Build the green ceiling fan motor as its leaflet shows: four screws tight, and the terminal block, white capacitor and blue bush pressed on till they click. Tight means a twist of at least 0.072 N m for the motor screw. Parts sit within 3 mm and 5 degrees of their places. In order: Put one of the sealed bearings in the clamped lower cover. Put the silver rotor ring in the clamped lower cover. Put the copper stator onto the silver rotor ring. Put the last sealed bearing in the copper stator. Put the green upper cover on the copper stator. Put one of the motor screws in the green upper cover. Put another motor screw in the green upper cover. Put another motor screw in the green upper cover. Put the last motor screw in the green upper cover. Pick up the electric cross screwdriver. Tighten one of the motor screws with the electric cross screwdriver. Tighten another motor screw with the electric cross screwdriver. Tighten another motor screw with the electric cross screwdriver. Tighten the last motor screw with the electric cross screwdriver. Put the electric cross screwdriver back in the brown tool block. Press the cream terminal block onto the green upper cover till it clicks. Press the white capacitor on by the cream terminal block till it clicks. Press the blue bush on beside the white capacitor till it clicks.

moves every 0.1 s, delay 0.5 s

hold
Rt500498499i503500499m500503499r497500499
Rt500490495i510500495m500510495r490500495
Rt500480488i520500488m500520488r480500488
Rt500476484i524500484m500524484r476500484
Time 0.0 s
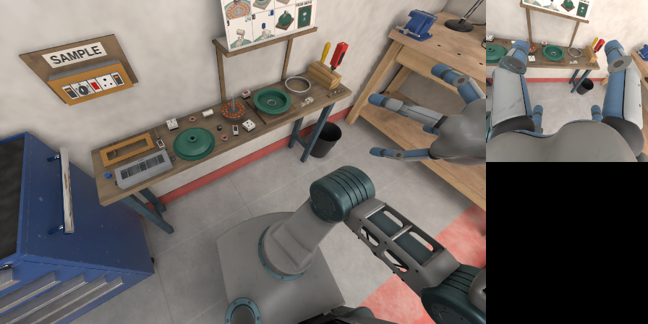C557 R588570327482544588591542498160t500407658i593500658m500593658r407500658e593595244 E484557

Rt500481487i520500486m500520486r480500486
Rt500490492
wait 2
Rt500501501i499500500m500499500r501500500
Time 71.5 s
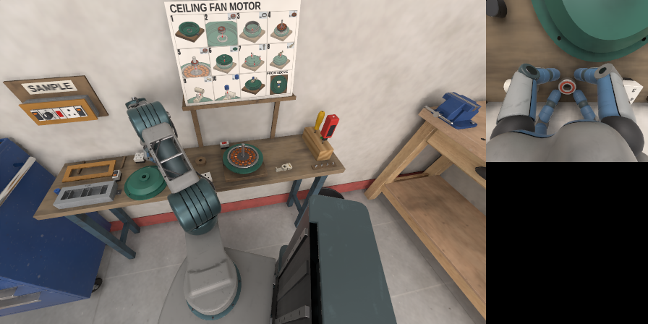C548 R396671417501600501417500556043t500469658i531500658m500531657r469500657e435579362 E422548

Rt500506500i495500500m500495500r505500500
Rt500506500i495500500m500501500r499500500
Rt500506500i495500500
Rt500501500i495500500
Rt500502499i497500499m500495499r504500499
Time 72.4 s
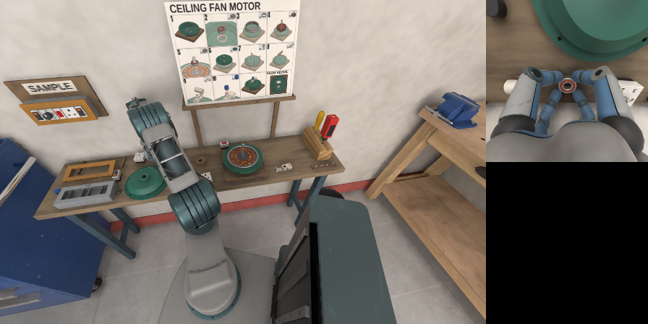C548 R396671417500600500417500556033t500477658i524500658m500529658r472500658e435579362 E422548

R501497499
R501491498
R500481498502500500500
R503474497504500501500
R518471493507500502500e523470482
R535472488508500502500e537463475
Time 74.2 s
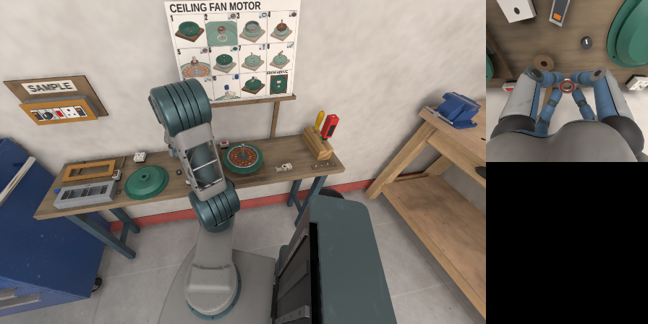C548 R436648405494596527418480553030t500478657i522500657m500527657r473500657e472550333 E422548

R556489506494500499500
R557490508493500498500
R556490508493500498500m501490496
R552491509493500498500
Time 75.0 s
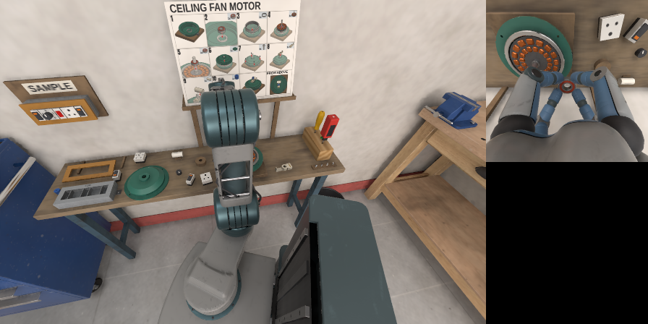C548 R483638404496597523418484554030t500478657i522500657m500527657r473500657e495549322 E422548

R500502501498500499500m501489496
R499500501m501490496
Rm501490496
Rm501490496
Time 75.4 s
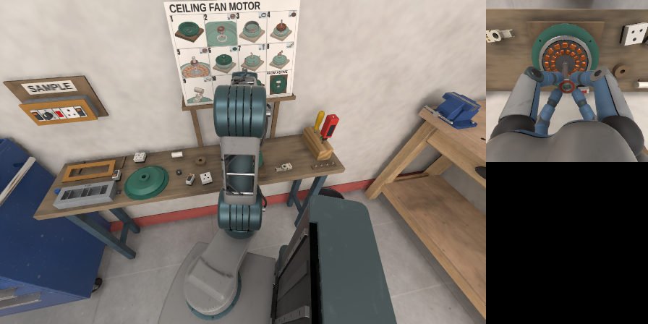C548 R500636407498599512417491556030t500478657i522500657m500527657r473500657e499550330 E422548

Rm502490496
Rm502490496
Rm502490496
Rm502490496
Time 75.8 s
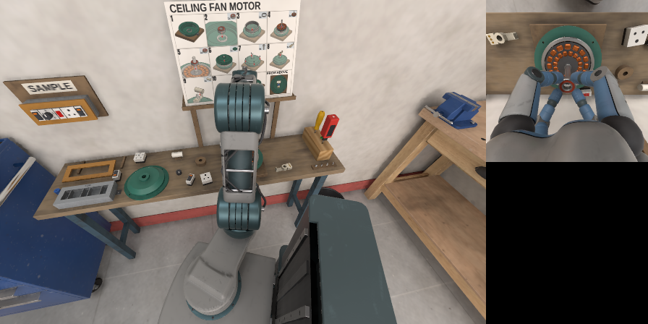C548 R501636407499600508417495556030t500478657i522500657m500527657r473500657e499551333 E422548

Rm502490496
Rm502490496
Rm502490496
R500501500m502490496
R500503500m502490496
R500504499m502490496
R500504499m502490496
R500504500i494499498m502490496r510499496
R500505500t500505498i494499498m502490496r510499496
R500504500i494499498m502490496r510499496
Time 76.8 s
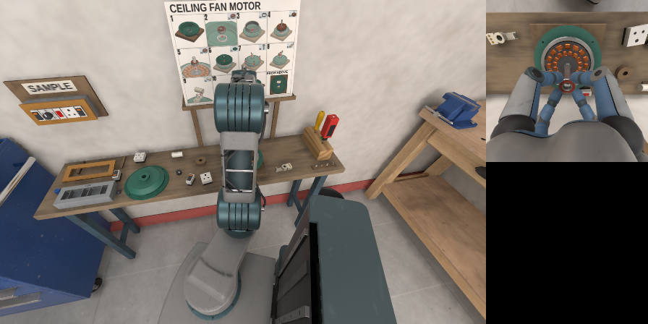C548 R501636407499600508418495556030t500478657i522500657m500527657r473500657e499551333 E422548

R500504500i494499497m502490496r510499496
Ri493499497m502490496r510499496
Ri493499497m502490496r510499496
Rm502490496r510499496
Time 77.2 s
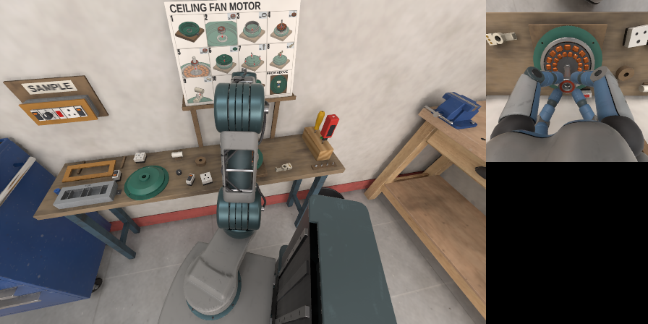C548 R501638407499600508418495556030t500478657i522500657m500527657r473500657e499551334 E422548

Ri494499498m502490496r510499496
Ri494499498m502490496r510499496
R500501500m502490496r510499496
R500507500i493499497m502490496r510499496
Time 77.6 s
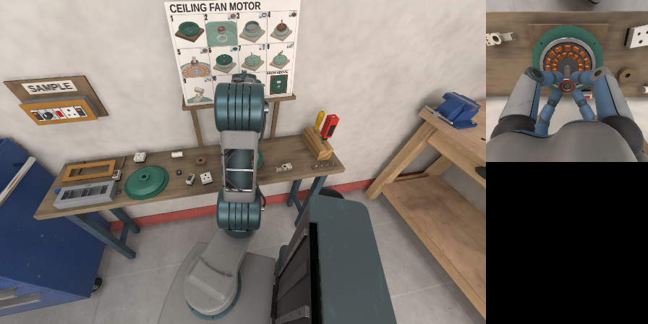C548 R501640407499600508418495556030t500478657i522500657m500527657r473500657e499551334 E422548

R500514500i493499497m502490496r510499496
R500518500i493499497m502490496r510499496
R500518499i494499497m502490496r510499496
R500518499i494499497m502490496r510499496
R500517500i494499497m502490496r510499496
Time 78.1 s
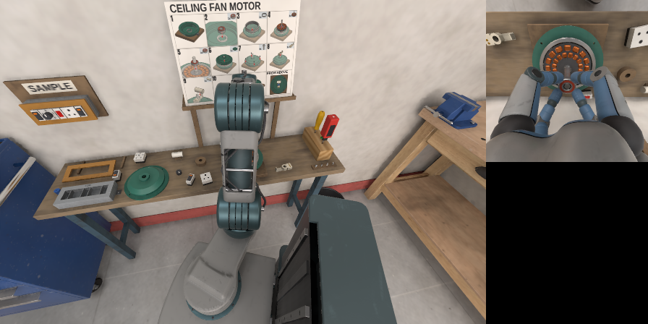C548 R501640407499600508418495556030t500478657i522500657m500527657r473500657e499551334 E422548

R500515500i494499498m502490496r510499496
R500512500i494499498m502490496r510499496
R500509500i494499498m502490496r510499496
R500507500i493499497m502490496r510499496
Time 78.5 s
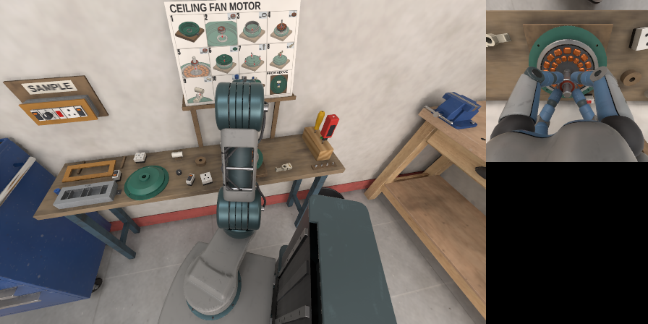C548 R501647407499600508418495556030t500478657i522500657m500527657r473500657e499552336 E422548

Ri493499497m502490496r510499496
Ri493499497m503490496r510499496
Ri494499497m503490496r510499496
Ri494499497m503490496r510499496
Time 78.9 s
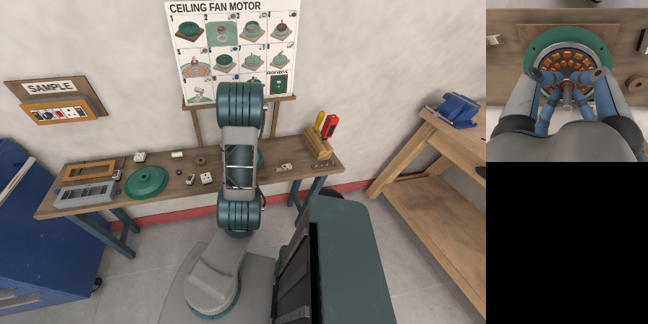C548 R501653407499600508418495556030t500478657i522500657m500527657r473500657e499553339 E422548

Ri494499498m503490496r510499496
Rt500502499i497500499m501495498r505500498
Rt500501500i500500501m500499500r499500500
Rt500498500i502500500m500502500r498500500
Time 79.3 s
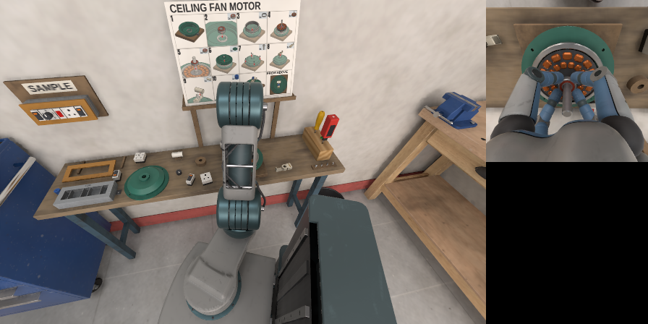C548 R501655407499600508418495556030t500478657i522500657m500527657r473500657e499553340 E422548

Rt500496500i504500500m500504500r496500500
R500501500t500489500i509500500m500508500r492500500
Rr494500500
Ri506500500m500502500r498500500
Rt500498500i503500500
hold
